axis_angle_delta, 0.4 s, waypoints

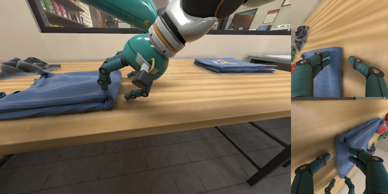R 421 70 840, 29 64 -71, -12 76 64, 46, tips 0 -32 146, 12 31 147, -12 31 146. L 623 95 837, 42 63 -65, 13 -76 -64, 46, tips 0 32 146, 12 -31 147, -12 -31 147. Base. Head 0 30. Camera 188 0 950, 87 0 -50, 0 -100 0

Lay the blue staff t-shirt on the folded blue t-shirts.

right position: -0.2 2.6 -0.5; rotation: -0.06 -0.08 1.00 0.5; gripper: 4.5; thumb: 0.0 0.0 0.0; index: 0.0 0.0 0.0; middle: 0.0 0.0 0.0
left position: -0.6 2.7 -0.5; gripper: 4.6; thumb: 0.0 0.1 0.0; index: 0.0 0.0 0.0; middle: 0.0 0.0 0.0
base: 0.0 0.0 0.0
head: -0.1 0.0
